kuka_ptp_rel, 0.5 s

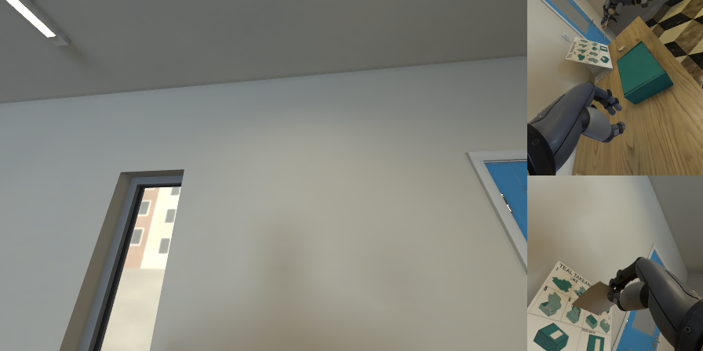R joints 13 56 -56 131 -71 -87 95, 480 -289 226, 89 -36 -28, 26 -11 96, 0, tips 15 41 124, 23 52 125, 6 53 126, -10 43 56, -22 42 51. L joints 48 42 -28 88 93 -87 -58, 555 224 188, 10 -13 -99, -10 99 -14, 20, tips 15 -30 124, 24 -65 125, 6 -65 125, -10 -40 66, -21 -39 59. Torso joints 786. Base. Head 0 -23. Camera 123 0 724, 92 0 39, 0 -100 0

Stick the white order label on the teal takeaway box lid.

R: SET_middle({middle_x 0.2, middle_y -0.8, middle_z -1.1})
SET_head({pan 0.00, tilt 46.32})
